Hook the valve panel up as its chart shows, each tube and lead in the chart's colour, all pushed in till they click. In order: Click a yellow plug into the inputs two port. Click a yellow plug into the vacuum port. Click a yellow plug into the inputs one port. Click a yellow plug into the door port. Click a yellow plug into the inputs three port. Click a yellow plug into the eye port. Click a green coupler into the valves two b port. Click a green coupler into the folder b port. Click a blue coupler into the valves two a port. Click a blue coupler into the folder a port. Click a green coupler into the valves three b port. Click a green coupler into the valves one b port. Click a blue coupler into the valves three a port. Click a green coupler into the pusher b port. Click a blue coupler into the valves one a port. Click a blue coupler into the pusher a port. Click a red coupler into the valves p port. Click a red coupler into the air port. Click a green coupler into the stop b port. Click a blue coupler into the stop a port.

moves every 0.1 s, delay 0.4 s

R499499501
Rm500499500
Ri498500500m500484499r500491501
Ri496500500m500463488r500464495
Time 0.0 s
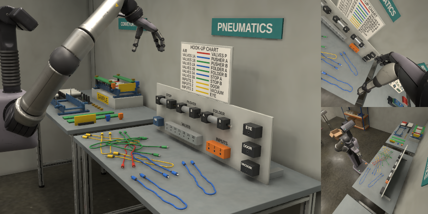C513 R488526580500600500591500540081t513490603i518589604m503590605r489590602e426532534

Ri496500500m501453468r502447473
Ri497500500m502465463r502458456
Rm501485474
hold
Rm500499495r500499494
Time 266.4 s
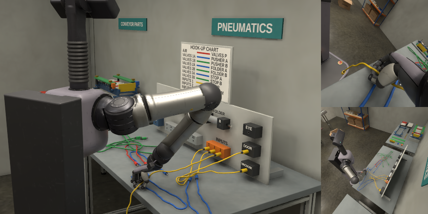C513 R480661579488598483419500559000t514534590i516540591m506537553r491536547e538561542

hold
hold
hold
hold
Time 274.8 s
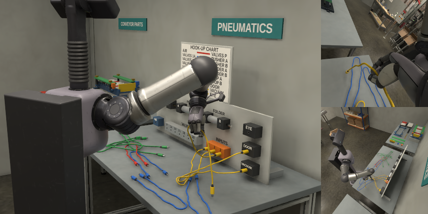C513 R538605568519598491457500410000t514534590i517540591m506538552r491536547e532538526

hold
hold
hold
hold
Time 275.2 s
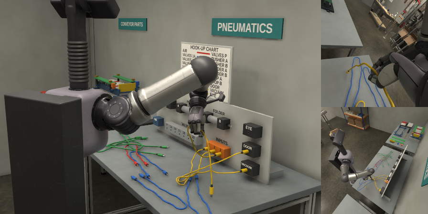C513 R538605568519598491457500410000t514534590i517540591m506538552r491536547e532538526

hold
hold
hold
hold
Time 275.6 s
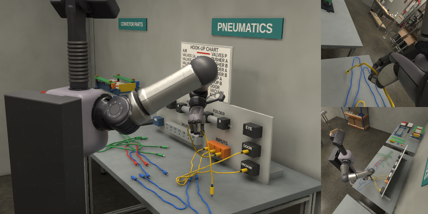C513 R538605568519598491457500410000t514534590i517540591m506538552r491536547e532538526

hold
hold
hold
hold
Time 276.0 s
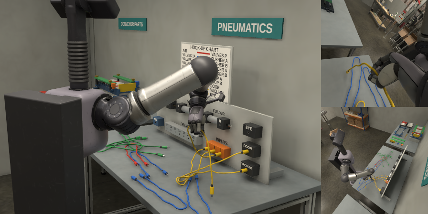C513 R538605568519598491457500410000t514534590i517540591m506538552r491536547e532538526

hold
R503500502500499500500
R509500505e497496508
R517501509e495493515
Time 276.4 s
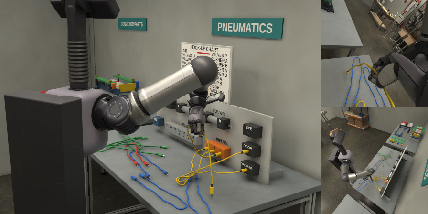C513 R538605568519598491457500410000t514534590i517540591m506538552r491536547e532538526

R524501513500498500500e493490522
R530502515e493493526
R532503516500497500500
R527508513t503514491i503487489
R519513510500497499500t503516490i503485487
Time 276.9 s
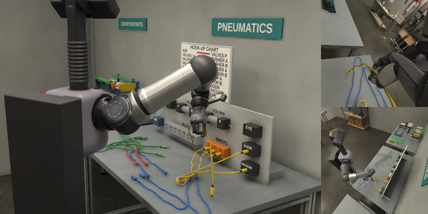C513 R542605570519598491458500409000t514534590i517540591m506538552r491536547e530537531

R506521504500497499500t504518488i504483485
R493526500500497499500t505520485i505482482
R479530496500497500500t505522483i505480480
R470531494500497500500t505523482i505480479
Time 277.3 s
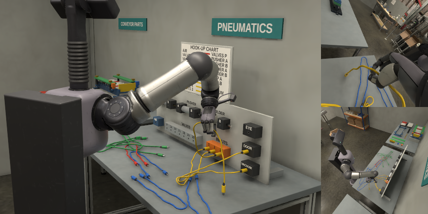C513 R552607575518598491460500408000t514534590i517540591m506538552r491536547e530537538

R464532492500497500500
R462532492501497500500
R461532493
R462532494501498500500
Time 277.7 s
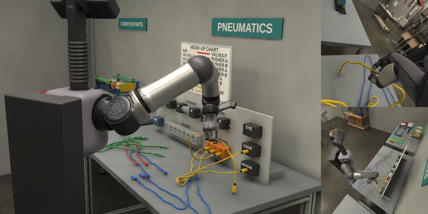C513 R550617575519598492464499407000t514534590i517540591m506538552r491536547e531540540

R464532496
R466533497500499500500
R468534498
R469534499500499501500
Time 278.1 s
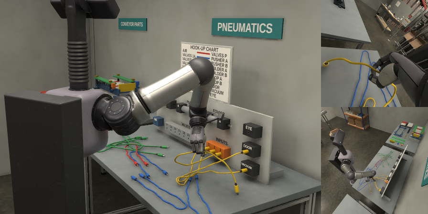C513 R538628573520598493467500406000t513535590i517540591m506538552r491536547e531542542

R470533499t508519486i504484483
R472530499t508513492i502492495
R477524499t507508497i501498501r500501499
R483517499t506503499i498506508m500500499
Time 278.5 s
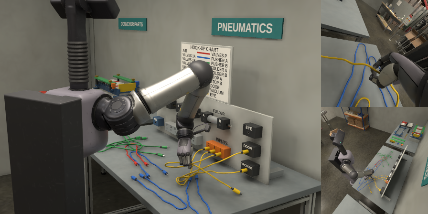C513 R526640572520598493468500405000t510541586i518531584m506538552r491536547e531546549

R490509500t506501500i498507507
Rm500499500
Rt506502499
Rm500500501r500499500
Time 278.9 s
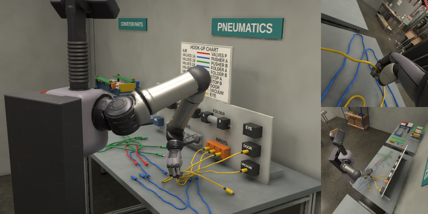C513 R518650572520598493468500405000t510546585i520524579m506538552r491537546e530551556

hold
hold
Rr500500501
Ri500504504
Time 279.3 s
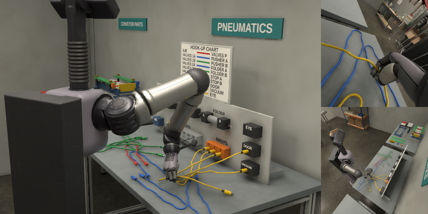C513 R516652572519598493468500405000t510546586i519526581m506538552r491537546e530552557

R499498500
hold
hold
hold
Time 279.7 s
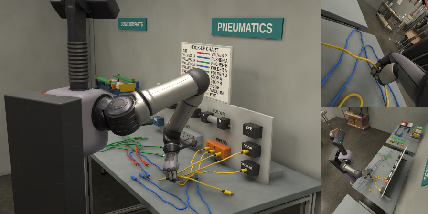C513 R516652572519598493468500405000t510546586i519526581m506538552r491536547e530551557

hold
hold
Ri499505504
Rt505493507i496513514m500500502r501499502
Rt502472518i493537525m500498504r501499504
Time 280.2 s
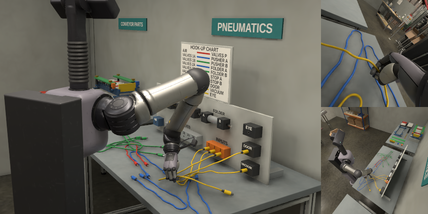C513 R516651572519598493468500405000t510546586i520526581m506538552r491536547e530551556

Rt499454518i493547524m500499506r500498507
Rt503457511i494547513m499499508r500498506
Rt504472501i499528500r500499504
Rm500500504r500500502
hold
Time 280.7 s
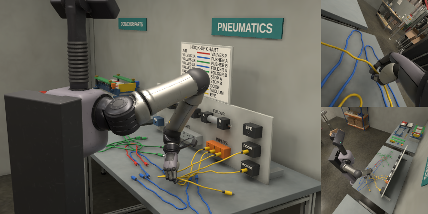C513 R516651572519598493468500405010t509523604i513555605m506537556r492535551e530551556

Rm500500501
hold
hold
R499499500
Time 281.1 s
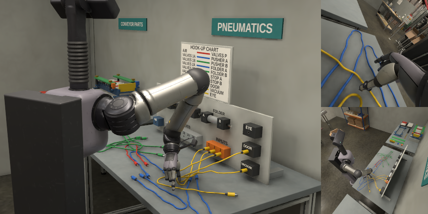C513 R516651572519598493468500405052t513495605i512583605m505536562r492534555e530551556

hold
R499498500
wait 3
R499499500
R499498500
R499495500
R499490500
R498481500
R499473500
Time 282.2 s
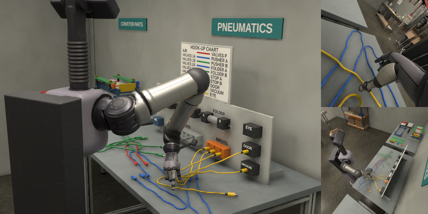C513 R516651572519598493468500405052t513495605i512583605m505536562r492534555e530551556

R500467500500500499500
R504466500t500502500i500497499
R514472501498501496500t500507496i500490491
R527481502497503494500t500511490i500488486
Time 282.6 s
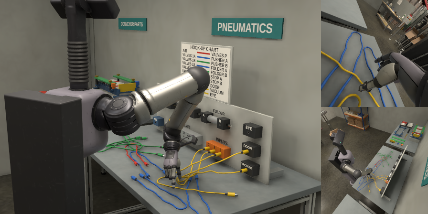C513 R516646572519598494468500405052t513495605i512583605m505536562r492534555e530548554

R543492504496505491500t500511487i501490488
R555500505496506490500t500509489i501491494
R563505505496506489500t501509494i502490498
R565507505495506488500t501510498i501495500
